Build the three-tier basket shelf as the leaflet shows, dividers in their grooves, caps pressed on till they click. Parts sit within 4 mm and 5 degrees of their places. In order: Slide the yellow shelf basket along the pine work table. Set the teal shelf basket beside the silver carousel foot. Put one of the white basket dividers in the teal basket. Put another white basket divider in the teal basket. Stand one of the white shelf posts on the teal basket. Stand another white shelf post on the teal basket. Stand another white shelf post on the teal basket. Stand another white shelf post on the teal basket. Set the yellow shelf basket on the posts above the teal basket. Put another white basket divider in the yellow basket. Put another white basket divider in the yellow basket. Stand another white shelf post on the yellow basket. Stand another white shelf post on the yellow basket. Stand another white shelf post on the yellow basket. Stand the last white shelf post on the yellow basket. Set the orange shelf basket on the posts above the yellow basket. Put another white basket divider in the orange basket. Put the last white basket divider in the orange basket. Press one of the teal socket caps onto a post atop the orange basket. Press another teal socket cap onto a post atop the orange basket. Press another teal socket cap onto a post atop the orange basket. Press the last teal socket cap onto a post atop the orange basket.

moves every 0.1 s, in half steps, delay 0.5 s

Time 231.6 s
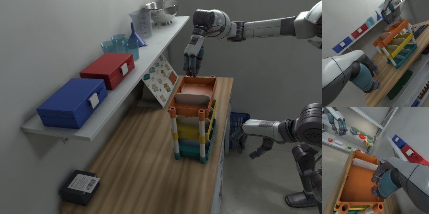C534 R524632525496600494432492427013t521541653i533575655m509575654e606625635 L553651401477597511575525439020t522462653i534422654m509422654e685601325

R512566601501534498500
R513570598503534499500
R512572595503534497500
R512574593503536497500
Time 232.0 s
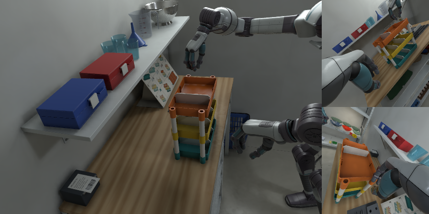C534 R528637548496600494416494446013t521541653i533575655m509575654e623624649 L554651401477597511575525439020t522462653i534422654m509422654e685601325

R511576592503536499500
R511578592503534499500
R511576592501534498500
R511578592501534496500
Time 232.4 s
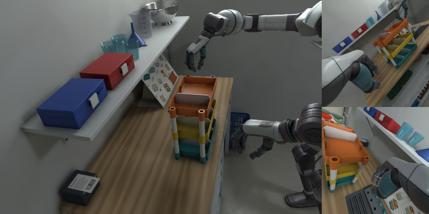C534 R530651568496600496405495468013t521541653i533575655m509575654e640623658 L554651401477597511575525439020t522462653i534422654m509422654e685600325

R511578592503536497500
R511576591503534499500
R511572591503534499500e530486510
R511568584503532499500e523488508
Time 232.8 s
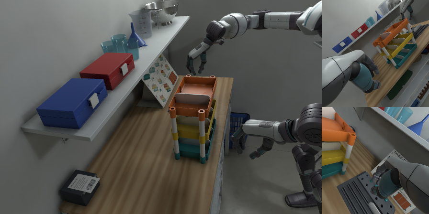C534 R533666587498600498400498492013t521541653i533575655m509575654e652620663 L554651401477597511575525439020t522462653i534422654m509422654e685600325

R508560568503526499500
R506550544503516499500
R503536522502508501500
R500520506500504500500
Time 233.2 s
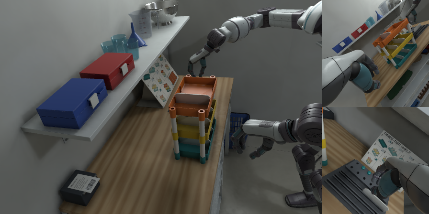C534 R535681606499600499401499516013t521541653i533575655m509575654e660618666 L553651401477597511575525439020t522462653i534422654m509422654e685600325

hold
hold
hold
R500512500
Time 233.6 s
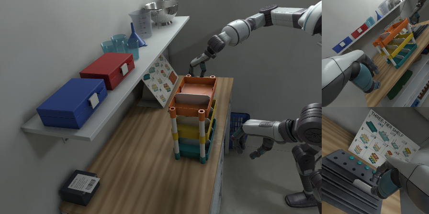C534 R537693618500600500405500531013t521541653i533575655m509575654e662618666 L554651401477597511575525439020t522462653i534422654m509422654e685601325

R498524499502498501500
R498534499
R498536499t500501500i500498500m500498500
R500534500t500504500i500495500m500495500
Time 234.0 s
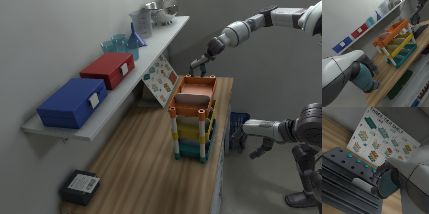C534 R537694618500600499405500532013t521541653i533575655m509575654e662618666 L554651401477597511575525439020t522462653i534422654m509422654e685601325

R500528500i500495500
Rt500504500i500494500m500495500
R500506500t500504500i500494500m500495500
Ri500495500m500495500
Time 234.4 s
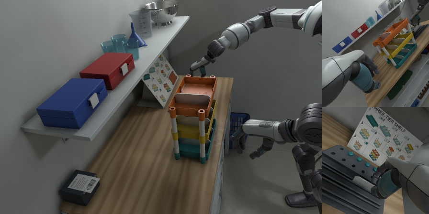C534 R536700618500600500405500531012t521541653i533574655m509575654e661621666 L553651401477597511575525439020t522462653i534422654m509422654e685601325

Ri500498499m499499499
Rt501510497i499496498m499497498
R500500500t502517494i498493496m499494496
R500492500t502518493i498491496m499492496
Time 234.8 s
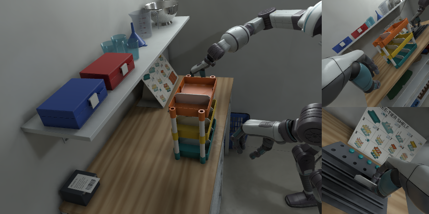C534 R536704618500600500405500532002t521546653i534568655m509568655e660622665 L554651401477597511575525439020t522462653i534422654m509422654e685601325

R500482500i498490496m499491496
R500474500
R500472500t502517494
R500474500
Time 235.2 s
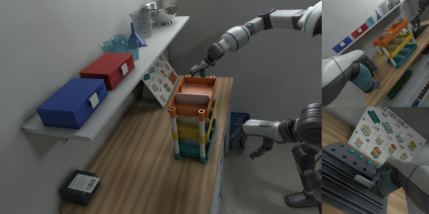C534 R536704618500600500405500532000t521547653i534567655m509567654e660622665 L554651401477597511575525439020t522462653i534422654m509422654e685601325

R500480500
R500488500
hold
hold
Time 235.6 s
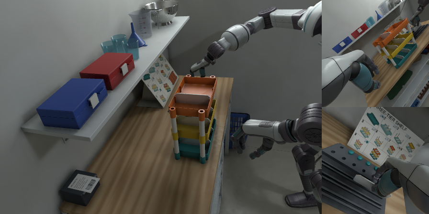C534 R536700618500600500405500532000t521548653i534566654m509567654e661621666 L554651401477597511575525439020t522462653i534422654m509422654e685601325

hold
R499488497
R498476493500498500500
R498460480498490499500
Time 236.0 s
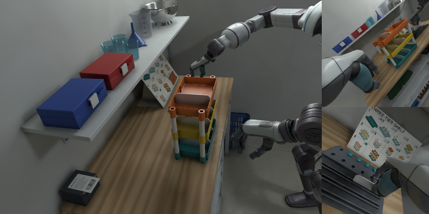C534 R536697619500600500405500532000t521548653i534566654m509567654e661620666 L554651401477597511575525439020t522462653i534422654m509422654e685601325

R498452463498482499500
R497438442498472499500
R494426426497464501500
R492416417497460501500e477494494
R493416415496460499500e472494495
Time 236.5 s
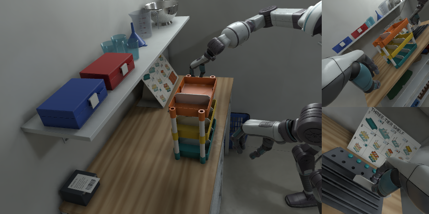C534 R536693617500600500404500529000t521548653i534566654m509567654e661619666 L553651401477597511575525439020t522462653i534422654m509422654e685601325

R494414413496460499500
R493414415496460499500
R491410415496460501500
R493412415496460501500
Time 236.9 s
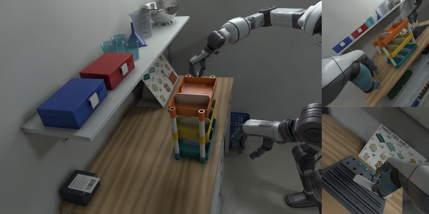C534 R535679603500600499400500507000t521548653i534566654m509567654e659618666 L554651401477597511575525439020t522462653i534422654m509422654e685601325

R491412415496460501500
R491414415496460499500
R491414415496460499500
R492416413496458499500e419502458
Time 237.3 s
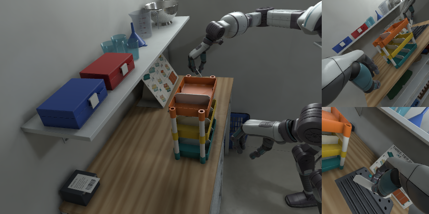C534 R534661586500600497402499479000t521548653i534566654m509567654e650619663 L554651401477597511575525439020t522462653i534422654m509422654e685601325

R491420408497458501500e415500452
R489424403497460501500e411498446
R489438397497460501500
R486446392499460504500
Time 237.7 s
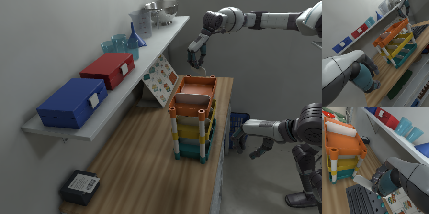C534 R532644569501600495412498453000t521548653i534566654m509567654e637621657 L554651401477597511576525439020t522462653i534422654m509422654e685601325

R486464387501460504500
R485478383500462506500
R485494378500464506500e422506418
R483500382501466509500e429504418
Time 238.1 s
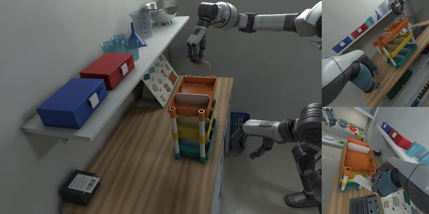C534 R530629550501600494429496430000t521548653i534566654m509567654e619621647 L554651401477597511576525439020t522462653i534422654m509422654e685601325

R486504394501470509500e439504424
R489508409500476506500e452508435
R493514440499484504500
R496522469499490502500
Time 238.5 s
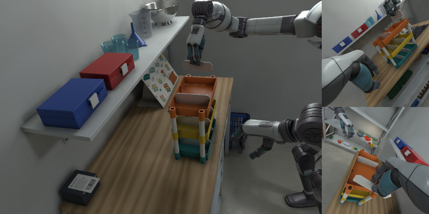C534 R527624527499600494450494414000t521548653i534566654m509567654e602622631 L553651401477597511576525439020t522462653i534422654m509422654e685601325

R499518491
hold
hold
hold
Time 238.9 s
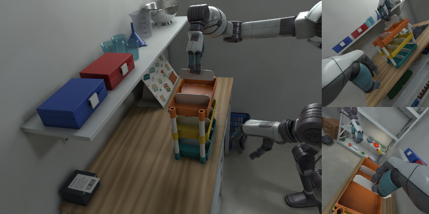C534 R524625508496600494466493406000t521548653i534566654m509567654e592623618 L553651401477597511576525439020t522462653i534422654m509422654e685601325

R500500500
R498504499
R499508497
R498512495501500498500
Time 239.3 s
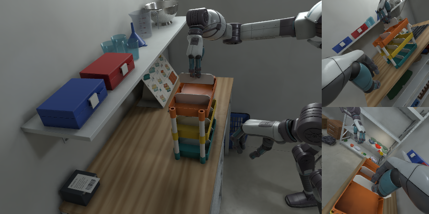C534 R524627507496600494468493406000t521548653i534566654m509567654e591624617 L554651401477597511575525439020t522462653i534422654m509422654e685601325

R498512495
R497510497
hold
R500502500
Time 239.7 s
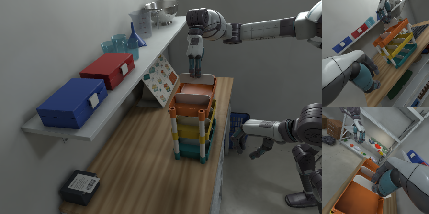C534 R524628507496600494468493406000t521548653i534566654m509567654e591625617 L554651401477597511575525439020t522462653i534422654m509422654e685601325

hold
hold
R500502500
R500504500501500498500
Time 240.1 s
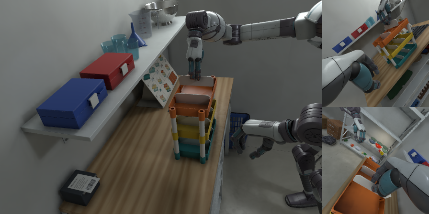C534 R523630506497600494468494406000t521548653i534566654m509567654e591626616 L553651401477597511575525439020t522462653i534422654m509422654e685601325

R500508500
R500508500
R500512500i497490496m500492496
R500514500
R500514500
hold
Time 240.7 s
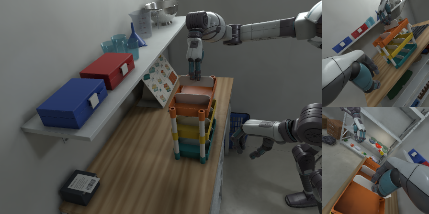C534 R523631506497600495468494406000t521548653i534566654m509567654e591626616 L554651401477597511575525439020t522462653i534422654m509422654e685601325

hold
R500506500
R500498500
R500492500
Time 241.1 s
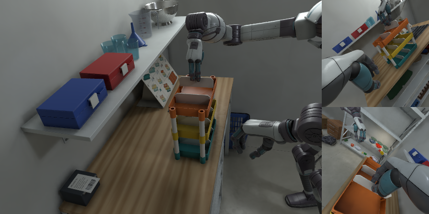C534 R523632506497600494468494406000t521548653i533566654m510567654e591627616 L554651401477597511575525439020t522462653i534422654m509422654e685600325

R498488499
R500488500
hold
hold
hold
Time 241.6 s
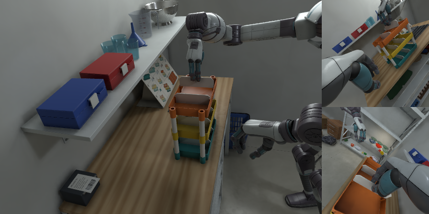C534 R523631506497600495468494406000t521547653i533566654m510567654e591626616 L554651401477597511575525439020t522462653i534422654m509422654e685601325

R500504500
R500508500
R500510500
R500510500
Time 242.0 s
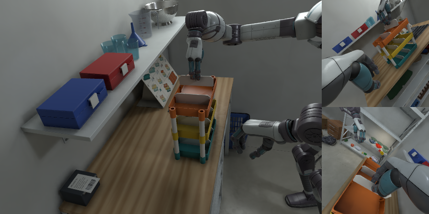C534 R523630506497600495468494406000t521547653i533566654m510567654e591626616 L554651401477597511575525439020t522462653i534422654m509422654e685601325

R500512500
R500514500
R500510500
hold
R500500500
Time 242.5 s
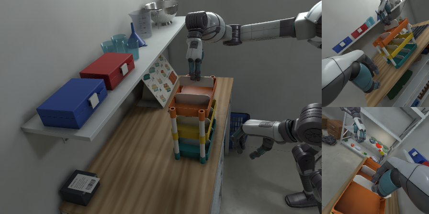C534 R523631506497600495468494406000t521547653i533566654m510567654e591626616 L554651401477597511575525439020t522462653i534422654m509422654e685601325

hold
hold
R500510500
R500518500
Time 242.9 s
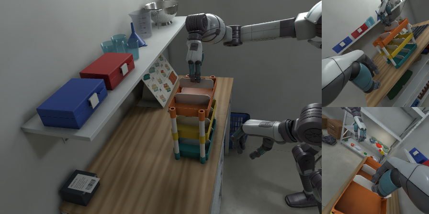C534 R523633506497600495468494406000t521547653i533566654m510567654e592628616 L554651401477597511575525439020t522462653i534422654m509422654e685601325

R500526500
R500526500
R500526500
R500522500
R500512500
hold
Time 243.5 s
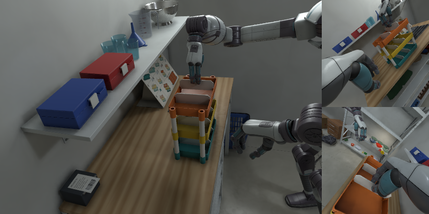C534 R523636506497600495468494406000t521547653i533566654m510567654e592629617 L554651401477597511575525439020t522462653i534422654m509422654e685601325

hold
Rt501509497i499495498m499496498
R500500500t500499500i500499500m500499500
Ri500501500m500501500
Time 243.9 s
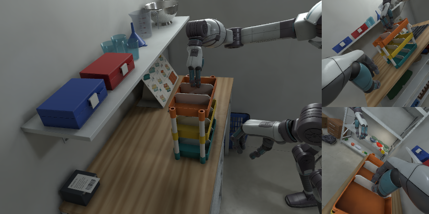C534 R523641506497600495468494406000t521548653i533566654m510567654e593631617 L554651401477597511575525439020t522462653i534422654m509422654e685601325

hold
R500498500t500500499i500501500m500501500
R500496500t500499500i500501500m500501500
R500488500t500495500i500506500m500506500
R500480500t500494501i500507500m500507500e494484500
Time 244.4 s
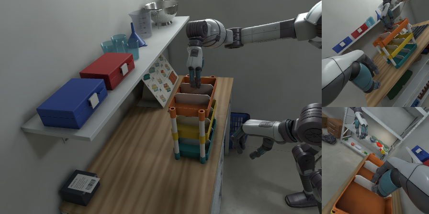C534 R523640506497600495468494406001t521545653i533567655m510567654e593631617 L554651401477597511575525439020t522462653i534422654m509422654e685601325

R500466500t500496500m500505500e492476499
R500458500t501500500
R500458500
R500470500
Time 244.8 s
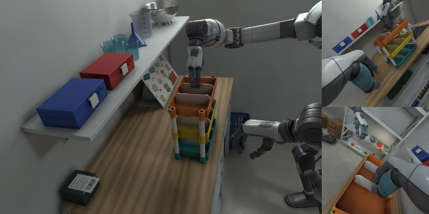C534 R523640506497600495468494406005t521544653i533569654m510570654e593631617 L554651401477597511575525439020t522462653i534422654m509422654e685601325

R500486500501500498500
hold
hold
hold
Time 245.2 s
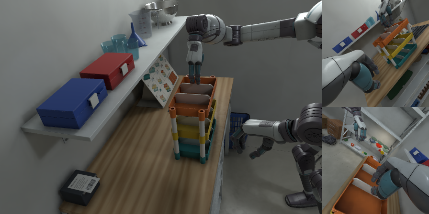C534 R523632506497600495468494406014t521541653i533575655m510575654e591626616 L554651401477597511575525439020t522462653i534422654m509422654e685601325

Rt500494502i500508502m499496497
Rt499478504i498526504m498484482
Rt500464502i495540501m498479461
Rt500455497i491541496m499485452
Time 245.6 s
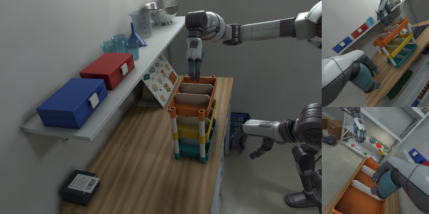C534 R523630506498600495468495405013t522541653i533575655m510575654e591626616 L553651401477597511575525439020t522462653i534422654m509422654e685601325

Rt501466495i493529494m501497462
Rt500480496i493515496m501501479
hold
hold
hold
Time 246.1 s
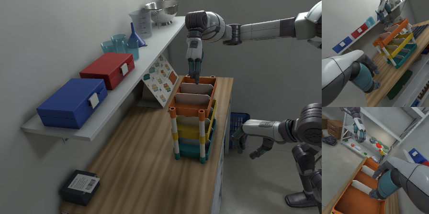C534 R524630506498600495468495405047t521514656i530608658m507555623e591626616 L554651401477597511575525439020t522462653i534422654m509422654e685601325

R492500512500502500500t500507502i500498501
R484502528497506501500t500510502i500495502
R470506551497510501500t500512501i500492502
R462510567497512501500t500511500i500490501
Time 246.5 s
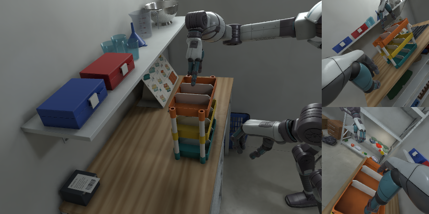C534 R523630506498600495468494405085t521486652i522630653m508554594e591626616 L554651401477597511575525439020t522462653i534422654m509422654e685601325

R452516583497516501500t500509499i500491500
R447524594497518503500t500509500i500492499e537504546
R447534598497520503500t500509499i499492499
R452546596497520501500t500510496i499491500
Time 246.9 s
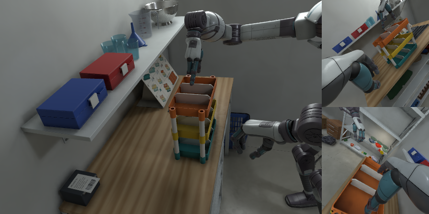C534 R521630509497600494465494406075t521494654i522626654m508554594e593626619 L553651401477597511575525439020t522462653i534422654m509422654e685601325

R463562589500518500500t501511489i500490496
R471574583502518501500t502511482i501490490
R480584578504516501500t502508485i502490485
R487588576504516501500t502506491i503491485
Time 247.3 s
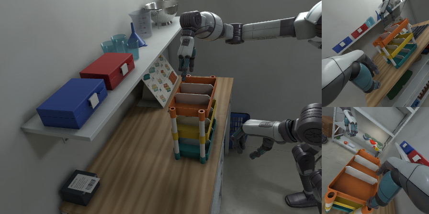C534 R512634526495600492455491411056t521506653i522613655m508554594e599627627 L553651401477597511575525439020t522462653i534422654m509422654e685601325

R491590571504514501500t501507497i503491491e547520535
R492590571504514501500i501497496e547516535
R492592571504512501500t499501500i500497499
R491594571503512499500t500499500i500497500
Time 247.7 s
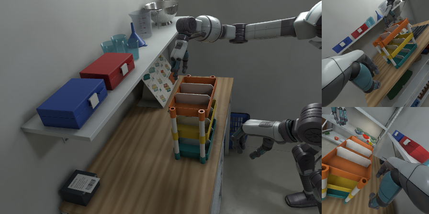C534 R505647544495600493444491418034t523522639i522598647m508554594e608632634 L553651401477597511575525439020t522462653i534422654m509422654e685601325

R489592570503512497500t500500499
R486588571503512497500m500500499
R481588574503512497500t500505499i500496499m500500497
R478584575504512495500t500501501i500500499m501500500
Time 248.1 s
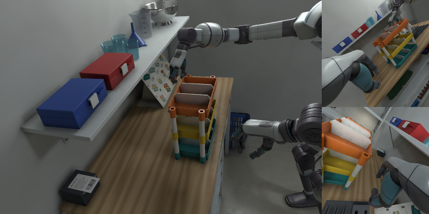C534 R503665559494600496436493423022t524529633i525589635m508554593e616636640 L554651401477597511575525439020t522462653i534422654m509422654e685601325

R480576565504510495500t500500501i500501500m500500501e501512496
R482566553504506495500e496506494
R486550533503504497500e496510492
R492534516e498512493
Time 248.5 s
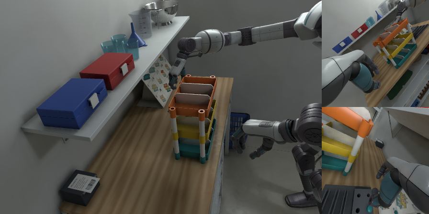C534 R501683573496600498430495429021t524529633i525586635m508554593e621641642 L554651401477597511575525439020t522462653i534422654m509422654e685601325

R499520504e501508496
R500506500500500500500
hold
R500500500
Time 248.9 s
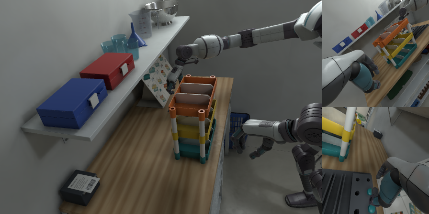C534 R497698586500600500426500433020t524530633i525586635m508554593e621643641 L553651401477597511575525439020t522462653i534422654m509422654e685601325

hold
R502508501
R503520499
R505532498
